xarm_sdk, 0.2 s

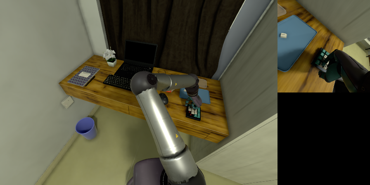R 497 -194 46, 8 22 -97, -32 -92 -23, 10, tips 15 28 124, 16 62 124, 7 43 74, -10 40 66, -22 40 59. Base. Camera 19 155 694, 68 1 -73, 1 -100 0
arm.set_servo_cartesian([496.9, -194.2, 46.0, -166.5, -0.2, -19.6])
arm.set_gripper_position(87)
arm.move_thumb(15.2, 27.8, 124.1)
arm.move_index(15.5, 61.9, 124.0)
arm.move_middle(6.5, 43.4, 74.3)
arm.move_ring(-10.3, 39.8, 65.9)
arm.move_little(-21.7, 39.6, 59.3)
base.move(0.0, 0.0, 0.0)

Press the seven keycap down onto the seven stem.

arm.set_servo_cartesian([498.2, -190.2, 42.4, -165.8, 0.1, -19.4])
arm.set_gripper_position(213)
arm.move_thumb(15.2, 20.3, 124.1)
arm.move_index(14.5, 80.4, 126.0)
arm.move_middle(6.5, 43.5, 74.5)
arm.move_ring(-10.4, 39.9, 65.9)
arm.move_little(-21.5, 39.4, 60.0)
base.move(0.1, 0.1, 0.0)
